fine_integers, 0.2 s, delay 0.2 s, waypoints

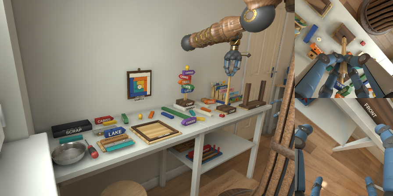R 324 -542 819, 63 9 -77, 12 -99 -1, 195, tips 0 -110 179, 109 0 179, 0 109 179, -109 0 179. L 525 -142 1133, 1 0 -100, -99 -17 -1, 7, tips 0 12 179, 13 0 179, 0 -14 180, -14 0 179. Base. Camera -489 990 1309, 89 -37 -26, -39 -92 1
32398,-54225,81868,-29020,-1751,-10403,19540,0,-10958,17893,10938,2,17899,-1,10937,17899,-10936,2,17900,52515,-14243,113320,-23915,20214,-158,687,0,1203,17916,1309,-8,17887,1,-1445,17962,-1362,-10,17883,0,0,0

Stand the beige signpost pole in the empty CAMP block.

32433,-54178,81920,-29028,-1757,-10416,19540,0,-10955,17894,10936,2,17900,-1,10935,17900,-10936,2,17900,52545,-14437,112697,-24082,20168,-101,0,0,377,17479,200,-6,17257,1,-116,17228,-251,-6,17252,2,43,1
